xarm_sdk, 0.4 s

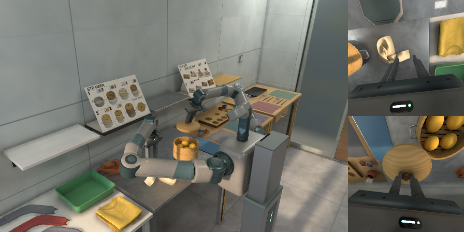R 586 -183 281, 41 -10 -91, 22 97 0, 27. L 500 278 198, -1 0 -100, -4 100 0, 50. Base. Camera -549 1257 1126, 61 -68 -40, -74 -67 1
right.set_servo_cartesian([585.8, -182.6, 281.0, -179.8, 25.1, 167.2])
right.set_gripper_position(177)
left.set_servo_cartesian([500.0, 277.9, 197.5, 180.0, -0.3, -177.4])
left.set_gripper_position(331)
base.move(0.0, 0.0, 0.0)

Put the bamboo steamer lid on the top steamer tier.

right.set_servo_cartesian([540.2, -108.0, 281.1, -180.0, 24.8, 167.2])
right.set_gripper_position(1)
left.set_servo_cartesian([500.1, 277.9, 197.6, 180.0, -0.3, -177.4])
base.move(0.0, -0.1, 0.0)
